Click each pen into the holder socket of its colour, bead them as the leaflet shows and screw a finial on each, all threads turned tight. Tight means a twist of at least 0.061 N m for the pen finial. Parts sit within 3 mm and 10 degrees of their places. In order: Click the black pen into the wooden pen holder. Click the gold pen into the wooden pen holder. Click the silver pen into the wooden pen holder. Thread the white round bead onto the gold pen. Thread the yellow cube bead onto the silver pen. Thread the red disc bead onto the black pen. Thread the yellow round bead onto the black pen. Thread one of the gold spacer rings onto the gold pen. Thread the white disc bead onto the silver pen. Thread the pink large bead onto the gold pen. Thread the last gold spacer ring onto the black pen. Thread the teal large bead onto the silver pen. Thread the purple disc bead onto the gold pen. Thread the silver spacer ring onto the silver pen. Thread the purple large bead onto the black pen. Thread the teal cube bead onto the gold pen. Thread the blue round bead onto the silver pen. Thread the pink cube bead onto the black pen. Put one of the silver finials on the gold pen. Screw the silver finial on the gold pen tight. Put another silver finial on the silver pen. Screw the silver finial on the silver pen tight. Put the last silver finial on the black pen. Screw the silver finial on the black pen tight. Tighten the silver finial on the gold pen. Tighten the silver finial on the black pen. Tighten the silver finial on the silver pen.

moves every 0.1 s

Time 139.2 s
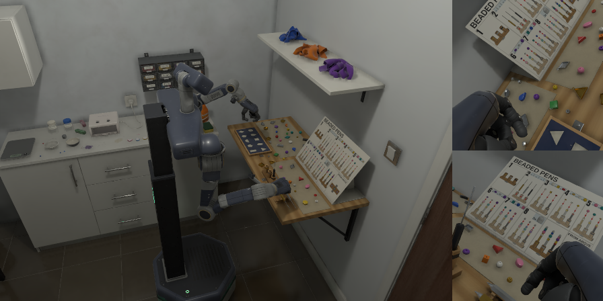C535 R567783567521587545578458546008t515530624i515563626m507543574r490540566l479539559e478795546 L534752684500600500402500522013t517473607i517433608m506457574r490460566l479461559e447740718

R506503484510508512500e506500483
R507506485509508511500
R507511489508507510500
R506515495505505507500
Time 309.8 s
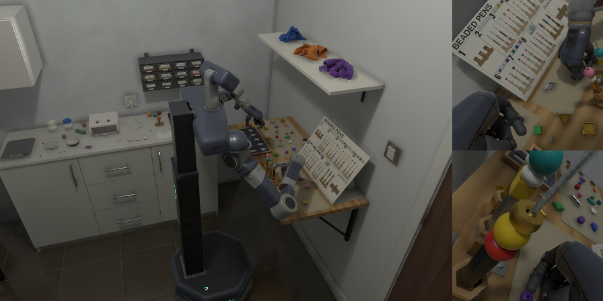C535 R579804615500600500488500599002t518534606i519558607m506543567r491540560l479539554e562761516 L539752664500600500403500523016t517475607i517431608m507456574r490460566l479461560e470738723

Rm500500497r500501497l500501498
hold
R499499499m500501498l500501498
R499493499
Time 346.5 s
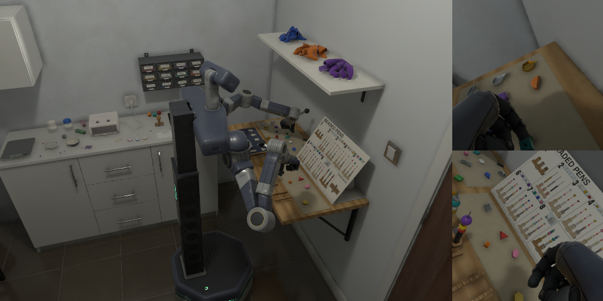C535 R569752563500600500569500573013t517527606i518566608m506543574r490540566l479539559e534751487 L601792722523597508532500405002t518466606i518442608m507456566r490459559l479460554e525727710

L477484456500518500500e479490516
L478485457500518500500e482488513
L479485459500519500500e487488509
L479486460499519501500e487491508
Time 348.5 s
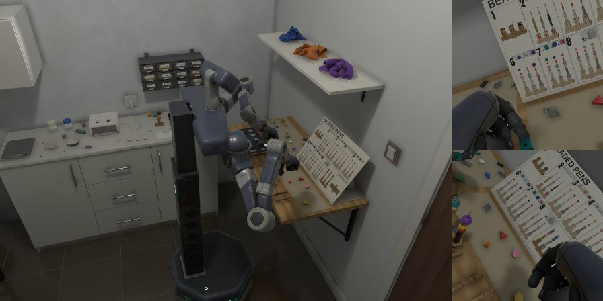C535 R569752563500600500569500573013t517527606i518566608m506543574r490540566l479539559e535751487 L558761633512597480412500452002t518466606i518442608m507456566r490459559l479460554e526708710

L486493473499509500500
L491499483499506500500
L495501493
hold
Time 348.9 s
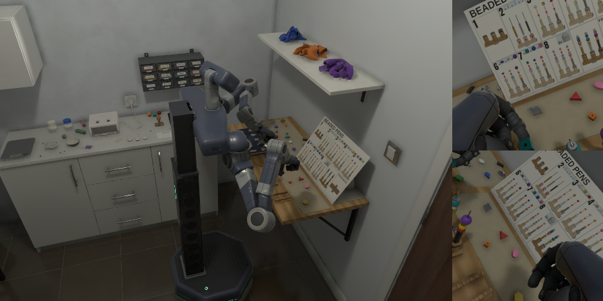C535 R569752563500600500569500573013t517527606i518566608m506543574r490540566l479539559e535751487 L555760627510597478409500459002t518466606i518442608m507456566r490459559l479460554e532707704

hold
hold
L500501501
L501503501
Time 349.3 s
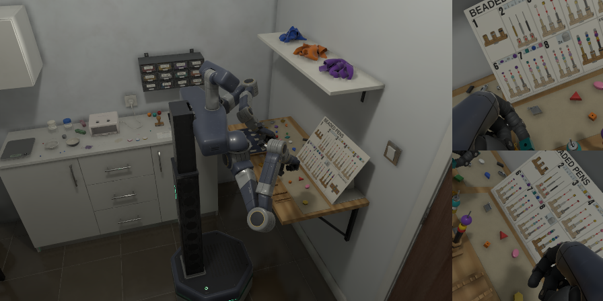C535 R569752563500600500569500573013t517527606i518566608m506543574r490540566l479539559e535751487 L556761627510597478409500458002t518466606i518442608m507456566r490459559l479460554e532708704

L501504501e499499500
L500504501
L499504500
L498504500
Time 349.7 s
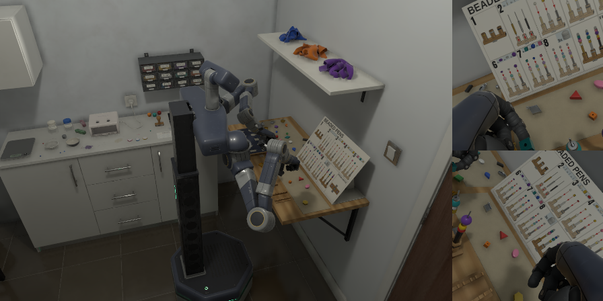C535 R569752563500600500569500573013t517527606i518566608m506543574r490540566l479539559e534751487 L556763627510597478409500458002t518466606i518442608m507456566r490459559l479460554e532708704

L498504500
L499503500
L499503500
L499504501
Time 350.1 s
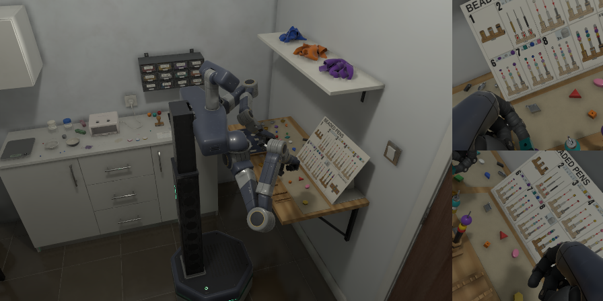C535 R569752563500600500569500573013t517527606i518566608m506543574r490540566l479539559e534751487 L556764627510597478409500458002t518466606i518442608m507456566r490459559l479460554e532709704

L498506501
L499507500
L499506500
L499505501
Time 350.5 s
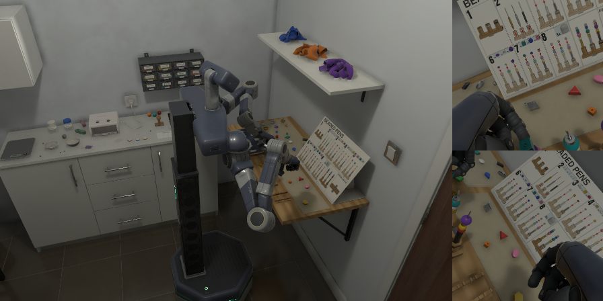C535 R569752563500600500569500573013t517527606i518566608m506543574r490540566l479539559e534751487 L556767627510597478409500458002t518466606i518442608m507456566r490459559l479460554e532711704

L499503500
hold
hold
hold
Lt500499500i501502499
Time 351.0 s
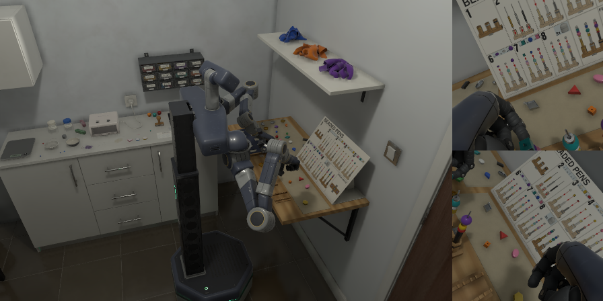C535 R569752563500600500569500573013t517527606i518566608m506543574r490540566l479539559e534751487 L556768627510597478409500458002t518466606i518442608m507456566r490459559l479460554e533711704

Lt501500500i500501500
Lt500502500i500498500
Lt500503501i499497500
Lt500505501i500496500
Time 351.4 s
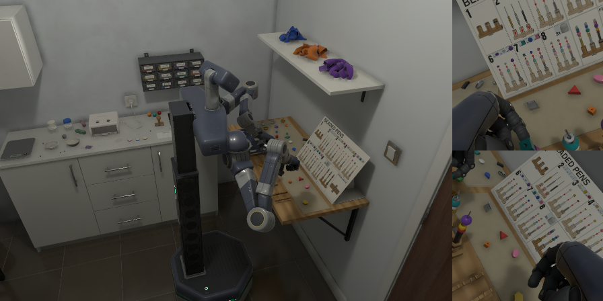C535 R569752563500600500569500573013t517527606i518566608m506543574r490540566l479539559e534751487 L556768627510597478409500458005t518468606i518440608m507456566r490459559l479460554e533711704

Lt499505500i499494500m500500502r500500502l500500502
Lt500502499m500501505l500501503
Lm500500506l501502503
Lt500499500m500500505r500500502l501501503
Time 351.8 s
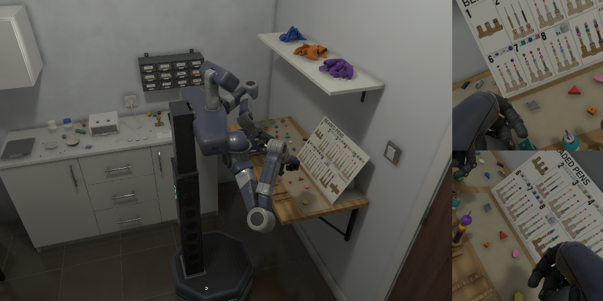C535 R569752563500600500569500573013t517527606i518566608m506543574r490540566l479539559e534751487 L556768627510597478409500458011t518472606i517435608m507457570r490459561l479461556e533711704

Lm500500503l500500502
Lm500500502r500500502l500500502
Lr499500502
Ll500500502
L499495501t500501500i500499500r500500502l500500501
